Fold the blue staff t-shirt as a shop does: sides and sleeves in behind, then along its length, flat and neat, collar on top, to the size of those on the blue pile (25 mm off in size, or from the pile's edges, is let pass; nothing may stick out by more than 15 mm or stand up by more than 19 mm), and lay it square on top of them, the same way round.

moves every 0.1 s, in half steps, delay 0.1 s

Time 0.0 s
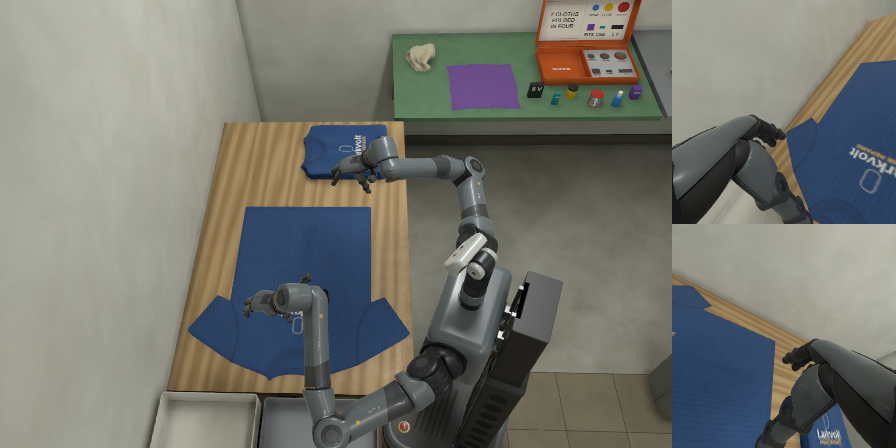C556 R494866535501600499408501539096t517487622i529606624m506607625r482607621e590867546 L434876425500600500592500462096t517513622i529394623m506393625r482393621e480872339

hold
B500500496
B500500487
B500500473
R503500502 L502500504 B500500458
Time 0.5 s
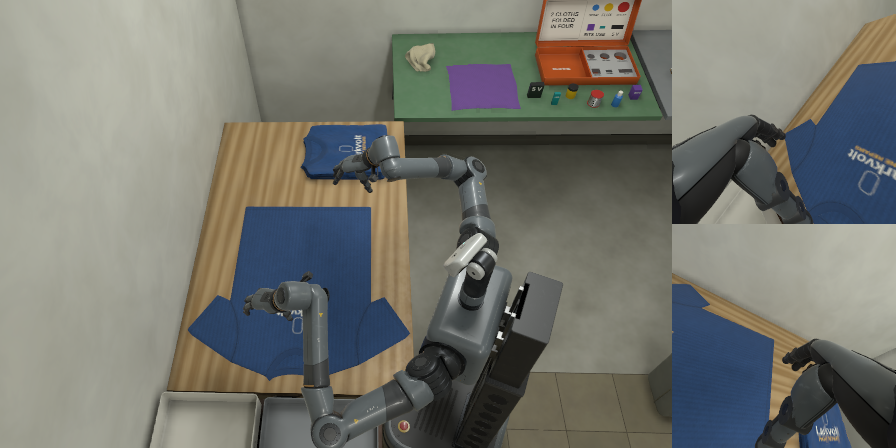C556 R496866537501600499409501541096t517487622i529606623m506607625r482607621e592867546 L434876428500600501592500460096t517513622i529394623m506393625r482393621e479872340

R504500505 B500500447
L502498504 B500500438
L501498503 B500500431
R503500499 B500500426
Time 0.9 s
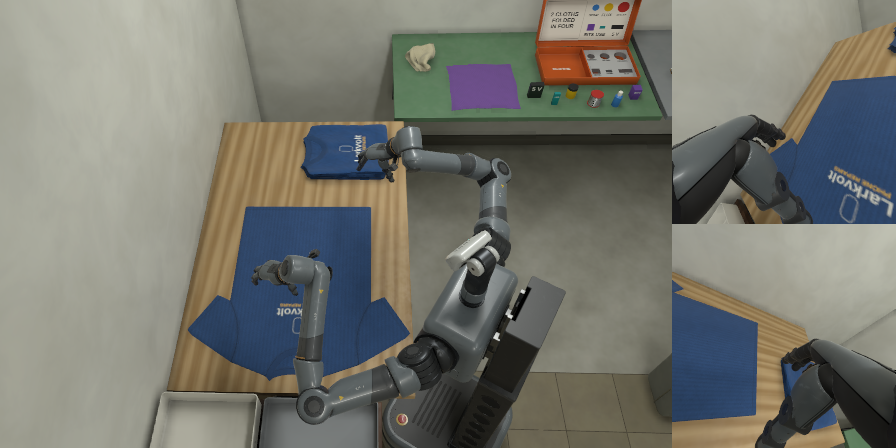C556 R518866551501600499417501555096t517487622i529606623m506607625r482607621e611867543 L438876454500600500584500445096t517513622i529394623m506393625r482393621e469872357

B500500424
B500500424
B500500426
B500500431
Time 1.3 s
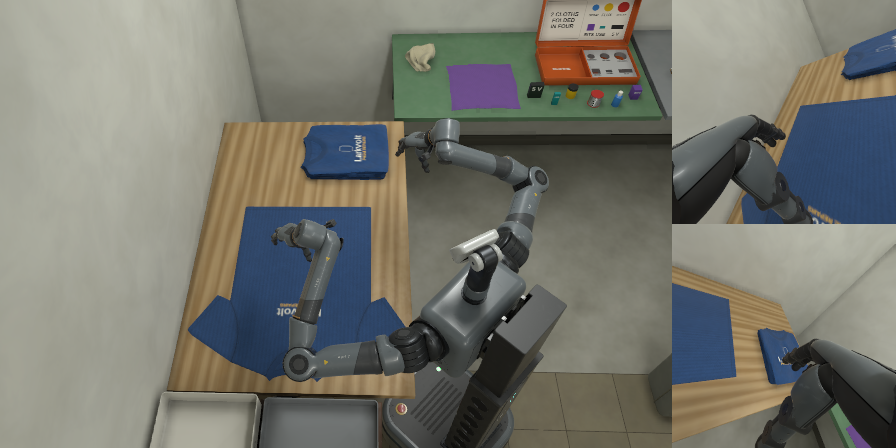C556 R551866562500600499431501573096t517487622i529606623m506607625r482607621e640867534 L451876486500600500569500428096t517513622i529394623m506393625r482393621e459872385

B500500439
B500500448
B500500459
R497500498 L498500496 B500500472
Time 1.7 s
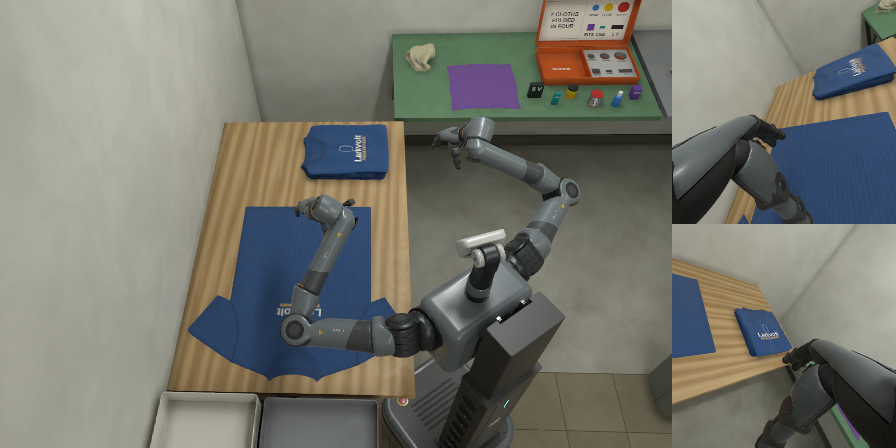C556 R577866566500600499445501584096t517487622i529606623m506607625r482607621e661867522 L466876508500600500555500417096t517513622i529394623m506393625r482393621e456872409

B500500486
R494498499
L497500498
hold
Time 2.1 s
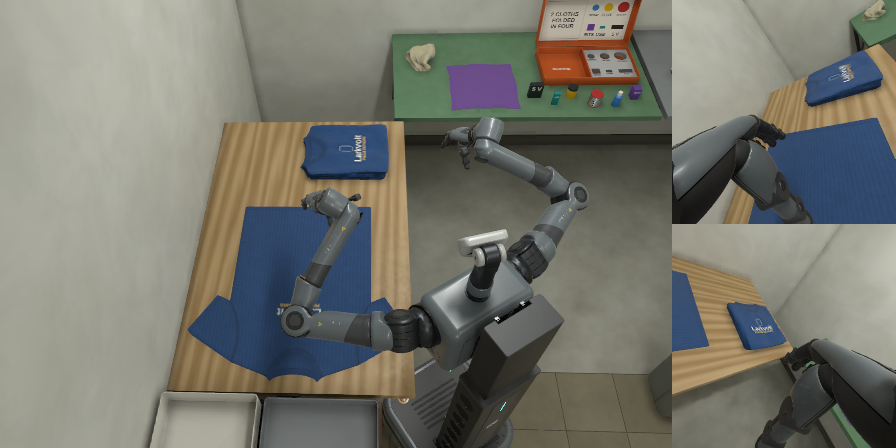C556 R583866566500600499448501586096t517487622i529606623m506607625r482607621e667867518 L469876513500600500552500415096t517513622i529394623m506393625r482393621e456872416

hold
hold
hold
B500500493
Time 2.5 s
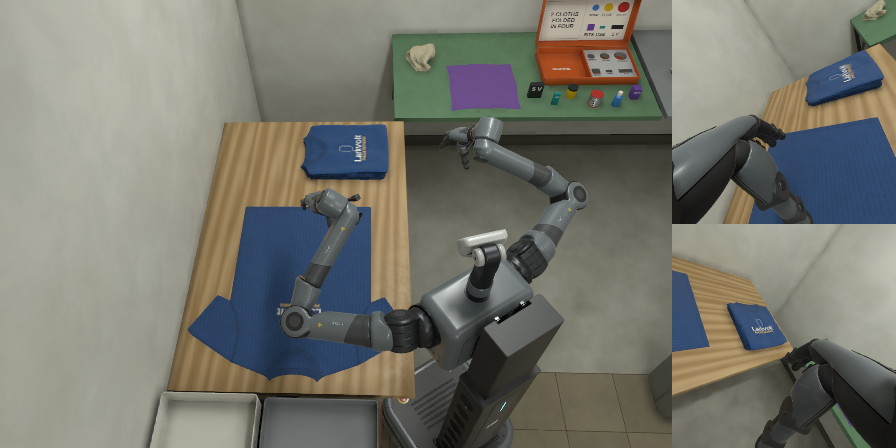C556 R582866566500600499448501586096t517487622i529606623m506607625r482607621e667867518 L469876512500600500552500415096t517513622i529394623m506393625r482393621e456872416

B500500482
L502500501 B500500467
R506500501 B500500454
L505498503 B500500444
